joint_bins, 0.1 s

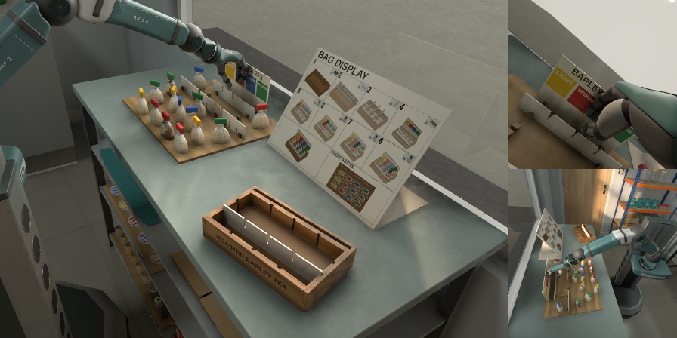R joints 69 44 73 10 5, 348 -703 96, 14 -23 -96, 28 -92 26, 18, tips 15 30 125, 21 63 126, 4 63 125. Torso joints 473. Base. Camera -879 -369 642, 78 -27 -57, -29 -96 5

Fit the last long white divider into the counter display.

128 128 129 128 128 49 128 128 128 128 128 128 128 128 128 128 128 128 128
